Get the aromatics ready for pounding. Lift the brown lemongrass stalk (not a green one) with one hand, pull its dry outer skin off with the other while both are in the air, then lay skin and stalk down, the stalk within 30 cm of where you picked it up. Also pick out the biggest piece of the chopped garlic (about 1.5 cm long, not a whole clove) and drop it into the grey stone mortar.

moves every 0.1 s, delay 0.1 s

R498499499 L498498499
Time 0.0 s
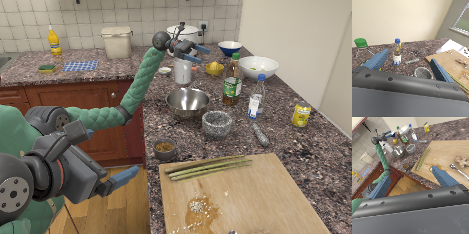C533 R471578348542542580578528445110e437657233 L534597531589520460458504409110e423694566

R498496499 L498495499
R498489499e501493502 L498489499e500490500
R499481499e501485502 L499480499e500482500
R498475499e501479502 L498474499e501476501
R498474499e503478502 L498473499e502475502
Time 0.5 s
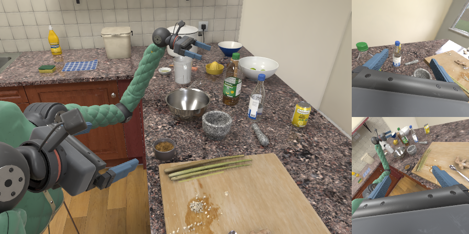C533 R471572347542542580578528445110e437653233 L534591531589520460458504409110e423690566

R498476499e503480502 L498475500e501477501
R499478499e501482502 L499477500e500478500
R499480499e500484501 L499480499e499481499
R498486499e499489501 L498486498e499487498
L498493499
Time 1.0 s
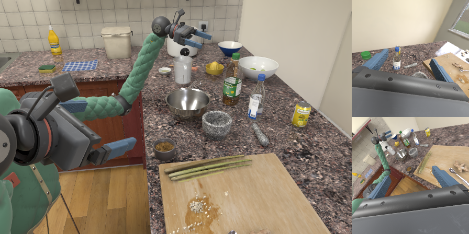C533 R471561347542542580578528445110e437641233 L534580531589520460458504409110e423678566

hold
hold
hold
hold
R500505506499502500500 L500503492500499502500
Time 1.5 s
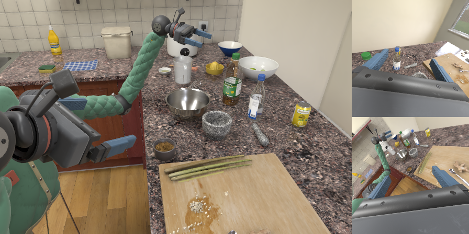C533 R471560348542542580578528445110e437640233 L534580531589520460458504409110e423677566

R503513514497503500460 L503510483501497505460
R506522523496505501460 L506517475501495508460
R508528529495507502460 L508522469501494510460
R510533535494507502460 L509526462501493511460
R510534536494507502460 L509527460501493512460
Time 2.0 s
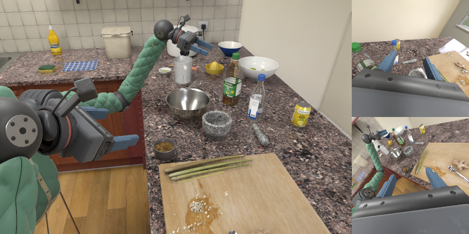C533 R474571359547549573573526436067e440639235 L537589520589532467465500406062e422673568

R510535537494508502500 L509529459501493512467
R510535537494508501500e525501526 L509529458501494511500
R510534537494507501500 L509528459501494511500
R510533535494507502500 L508526461501494511500
R506524525495505501500 L505519471501495508500
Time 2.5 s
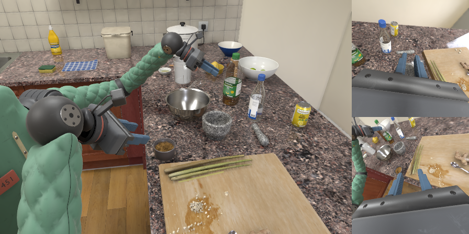C533 R481591380555558561562520424038e452637247 L544605498583551479478495403021e423657574

R502514514497503500500 L502510482500498505500
R500509510498502500500 L500506486500499504500
R501508510499502501500 L500505488500499503500
R502508510499502501500 L501506488500498503500
R502509510498502500500 L502507488500498503500e501460505
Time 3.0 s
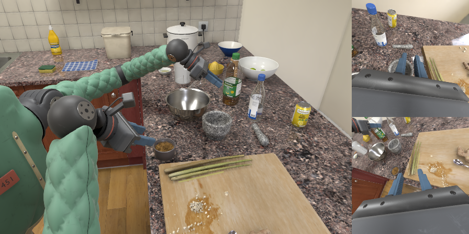C533 R483600389557562554557517420038e459636256 L546612488579559483484494401021e425634579

R502509509498502500500 L501506489501498503500e502466504
R501508508499502500500 L500506491500499503500e507484499
R501507508499502500500 L500505491500499503500e515505494
R501507509498502501500 L500506491500499503500e523524488
R502507509498502501500 L500506490500498503500e525532486
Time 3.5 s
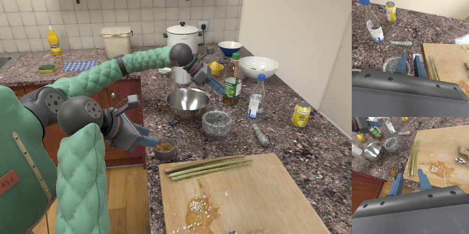C533 R485604393559563550554515417038e462636260 L547616483576563486487494401021e427625580

R502508509 L501506489500498503500
R501507508499502500500 L501505488501499502500
R500508507499502500500 L500505488501499502500
R501507508498502500500 L500505489500498503500
R504515517497503501500 L503513481500496505500
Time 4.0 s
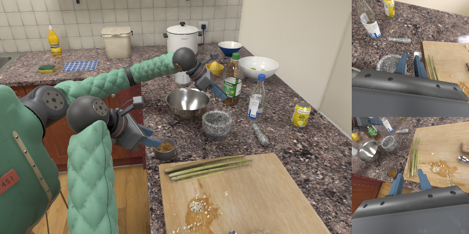C533 R486609398560565546551513415038e465636265 L549620478573567489490494401021e438637573

R508526529495505502500 L507522469501495509500
R510532535494507502500 L509528460501494511500e554534456
R510532535494508501500 L509529458501493512500e550525457
R507526529494508501500 L507529461501493511500
R504521525494507501500e514490530 L505531461501493511500
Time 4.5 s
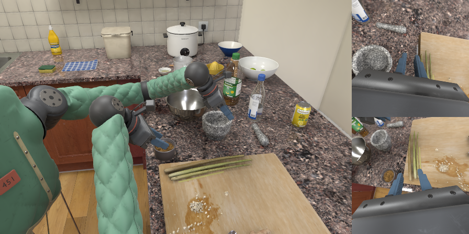C533 R492624414562571533541506409038e474637282 L554634461561579496502494400021e460651556

R502515518495506501500e510477518 L504533466501493511500e529510469
R496493495501499500500e497509493 L499500502500500500500
R495486485 L501500499
R498495490 L501501497
L500500500
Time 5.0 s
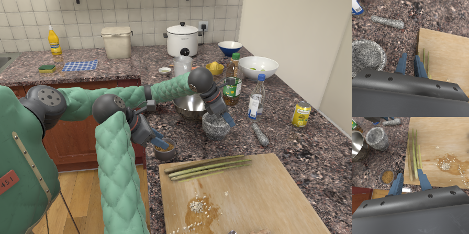C533 R491626416563572529538504408038e476635287 L554636457558581498505495400021e466654551

hold
R498498501 L499498501e501498500
Le501493502
Le501491502
Le500491503
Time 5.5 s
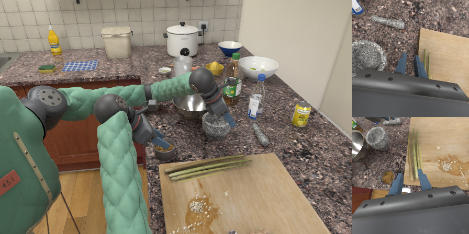C533 R492627418563572529539503408038e477635288 L555637458558581498505494400021e465651552

hold
R499498498 L498498498
hold
hold
R498499500 L499498500
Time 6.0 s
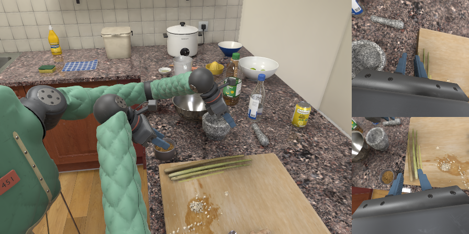C533 R492626417563572529538504408038e476635287 L554637457558581498505494400021e465649553

Le500491503
L498498498e498481508
Le497479509
Le497480508
Le497481507
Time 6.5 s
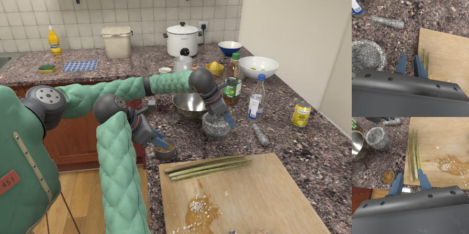C533 R492626417563572529538504408038e476635287 L554637457558581498505495400021e463642556

Le498481505
Le498483505
Le499484503
Le499484503
Le498485504
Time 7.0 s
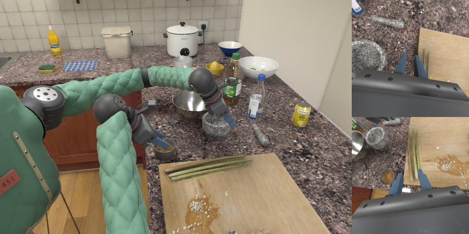C533 R492626417563572529539504408038e476635287 L554637457558581498505495400021e461632560

Le499485502
Le500486501
Le500486501
Le499487502
Le499488502
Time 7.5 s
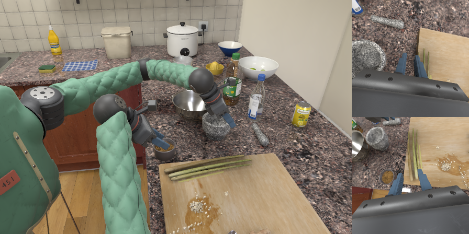C533 R492626417563572529539504408038e476635287 L554637457558581498505494400021e459621563

Re499504500 Le500487501
Le500488501
Le501488501
Re499503500 Le500488500
Re499503501 Le500487500
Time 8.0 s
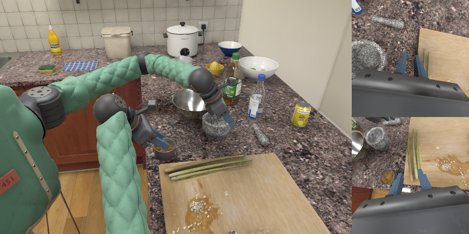C533 R492626417563572529539504408038e476636288 L554637457558581498505494400021e458615564

Le501488498
Le500490500
Le501489498
Le501487498
hold
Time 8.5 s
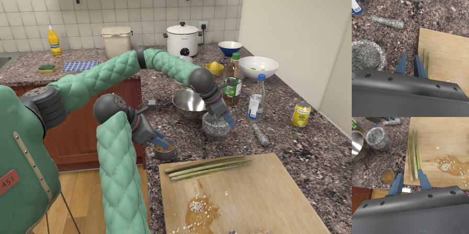C533 R492627417563572529539504408038e476636288 L554637457558581498505495400021e457606564

hold
hold
hold
R501504506499501500500e502498505 L500503494500499502500
R503509512498503500500e505486509 L501509487500498504500
R503511513497504501500e507477508 L503516481501496506500
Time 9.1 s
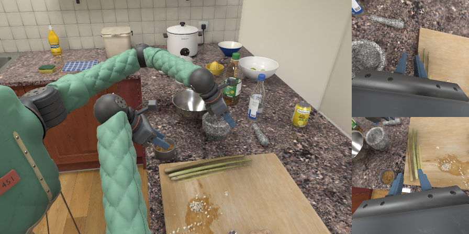C533 R492627418563572528538503408038e477635289 L554637456557582498505494400021e457606564

R502508510497504501500e506483509 L504521478501495508500e529500477
R501504505 L503524477501495509500
L502525478501495509500
L500525483501495509500
L500521488501495509500
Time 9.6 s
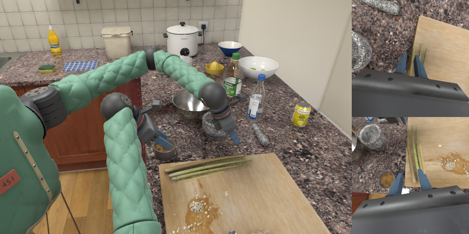C533 R494632422563574522533500406038e479628293 L557651445543590504515498401021e473606551

R498498500 L499515493501496507500
L498511495500497505500
L498506498
hold
hold
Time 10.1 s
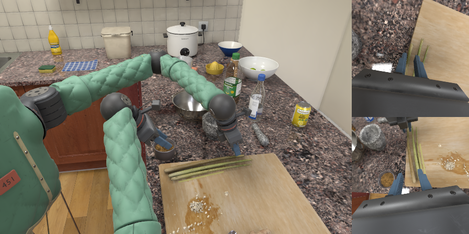C533 R494631422563574522533500406038e479628293 L557659442534594507521500402021e476607548

hold
hold
L499498499
hold
R498498500 L498497499
R497497499 L498496499
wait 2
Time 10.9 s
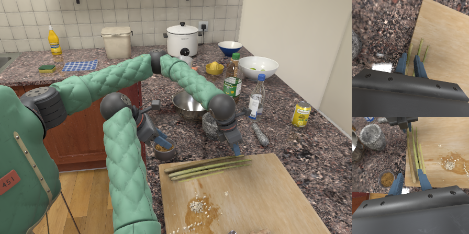C533 R493631422563574522533500406038e479628293 L557658442534594507521500402021e476607548

hold
L498499499500500500496
L497501499
L496502500500499500500
L496503500
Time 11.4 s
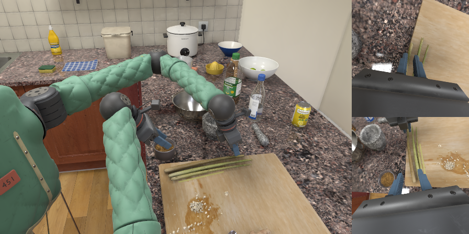C533 R493631422563574522533500406038e479628293 L557659442534594507521500402017e476607548

L497503500
L498504500501500500500e503500497
L498504500
L499503499
L498503499
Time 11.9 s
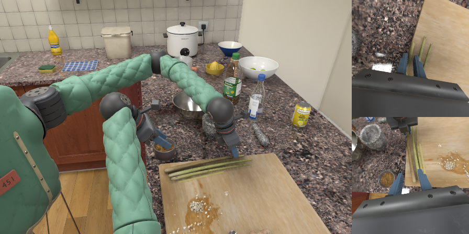C533 R493631422563574522533500406038e479628293 L556662442533594508522501402017e476607548

L499502499
L499502499
L499502499
L498502499
L498502499
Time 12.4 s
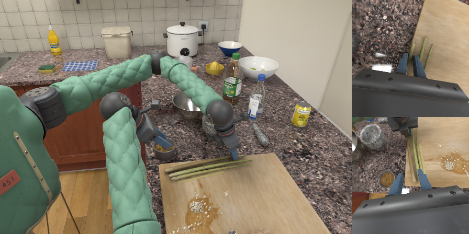C533 R493631422563574522533500406038e479628293 L556664442533594508522501402017e476608548

L499502500
L499502500
L499498499
hold
hold
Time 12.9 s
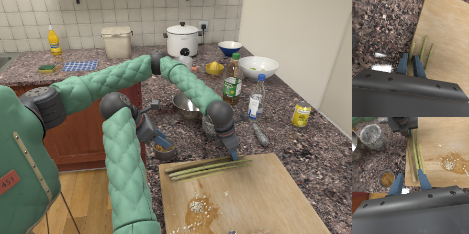C533 R493631422563574522533500406038e479628293 L556664442534594508522500402017e477609548

hold
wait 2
L498498500500500500495
hold
hold
L499498499500499500496
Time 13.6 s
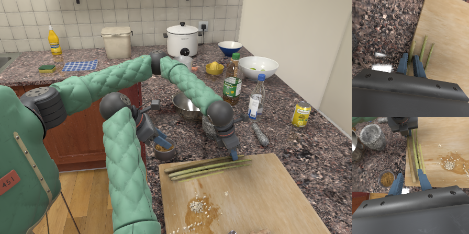C533 R493631422563574522533500406038e479628293 L556664442533594508522500402013e476609548

L499498499500499500497
L499499499500500500497
hold
hold
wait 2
L499494499
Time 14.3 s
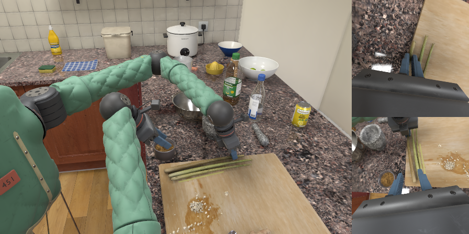C533 R493631422563574522533500406038e479628293 L556664442533594508522500402008e476609548

L499488499
L499482499
L499477499
L500471499
L500467499
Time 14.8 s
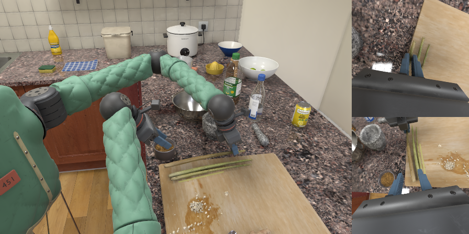C533 R493631422563574522533500406038e479628293 L556657442533594508522500402008e476607548

L500469499
L501471499500501500500e503491496
L501478499e503492496
L500483499
L499491499
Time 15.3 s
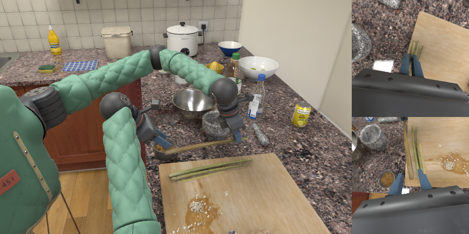C533 R493631422563574522533500406038e479627293 L557643442533594508521500402008e477602547

L499496499
hold
hold
R503504501
R509509503
R514514505
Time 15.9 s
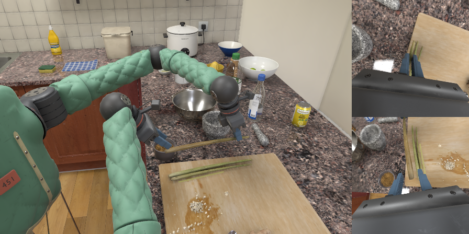C533 R494632422563574522533500406038e479628293 L557642442533594508521500402008e477601547

R516516506
R514514505
R512512505
R508509503500500500500
R505506502
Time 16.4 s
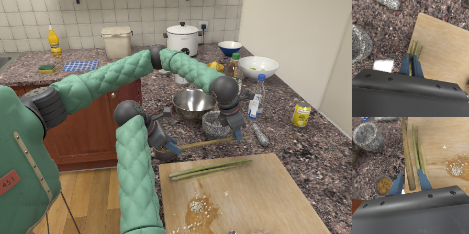C533 R502640426563574522533500406038e479633294 L557642442533594508521500402008e477601547

R503502501
hold
hold
hold
R498498499500500500474
hold
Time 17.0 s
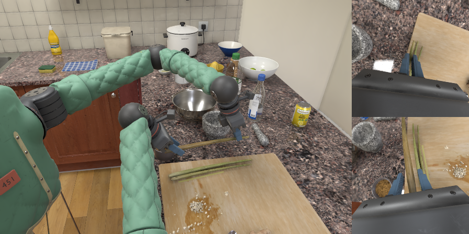C533 R504642426563574522533500406038e479634294 L557642442533594508521500402008e477601547

hold
hold
hold
hold
R499499500500500500504
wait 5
R497498498
R495498498
R491498497
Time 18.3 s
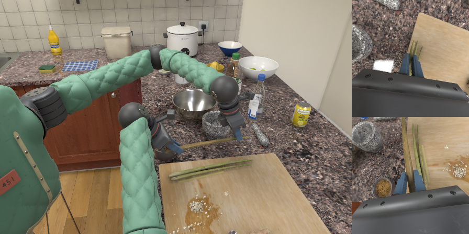C533 R504642426563574522533500406019e479634294 L557642442533594508521500402008e477601547

R489497496
R490497497
R492498498
hold
hold
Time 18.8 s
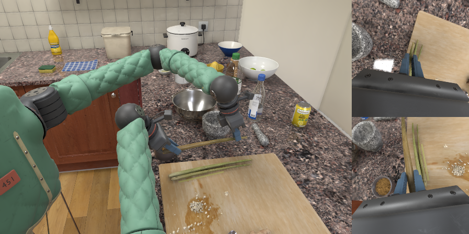C533 R502642426564574522533500406019e479634293 L556642441532594507521500402009e477601547

R491497497
R488497496
R489497497
R492497498
hold
